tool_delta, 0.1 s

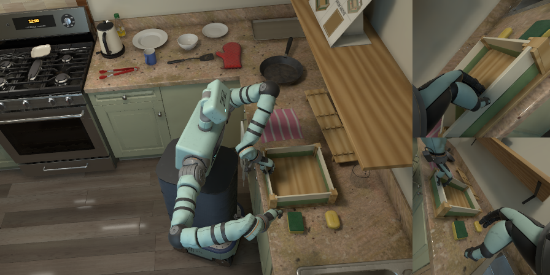R 171 1282 650, 17 97 14, 76 -22 61, 60, tips 12 3 104, 17 76 106, 4 76 105. L 202 1418 979, 6 100 -2, -100 6 -2, 3, tips 13 -32 104, 18 -47 105, 4 -47 105. Base. Camera 2421, -5 76 65, 100 7 0

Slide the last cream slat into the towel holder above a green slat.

R500500500500500500501t500500500i500500500m500500500 L499500503500500500497t501488496i499507497m500506497 B500500500
